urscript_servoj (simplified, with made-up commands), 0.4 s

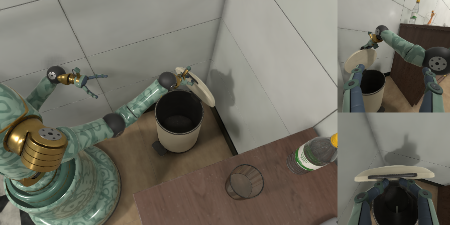R joints 54 4 17 66 -5 -59 86, 634 -297 598, 69 -18 -70, -25 -97 0, 15, tips 0 -13 96, 0 13 97. L joints 12 4 -18 124 67 -59 46, 374 -62 693, 33 -94 -7, -93 -34 13, 83, tips 0 50 96, 0 -49 97. Torso joints 118. Camera 106 -552 1545, 34 23 -91, 55 -83 -1
right: servoj([0.9413, 0.0660, 0.2991, 1.1589, -0.0883, -1.0287, 1.5036])
right: rq_move(210)
right: set_thumb([0.000, -0.013, 0.096])
right: set_index([0.000, 0.013, 0.097])
left: servoj([0.2085, 0.0665, -0.3166, 2.1619, 1.1722, -1.0307, 0.7957])
left: rq_move(0)
left: set_thumb([0.000, 0.050, 0.096])
left: set_index([0.000, -0.049, 0.097])
set_torso([0.118])

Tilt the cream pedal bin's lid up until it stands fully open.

right: servoj([0.9839, 0.0763, 0.2985, 1.0864, -0.0898, -0.9959, 1.5057])
right: rq_move(211)
right: set_index([0.000, 0.012, 0.097])
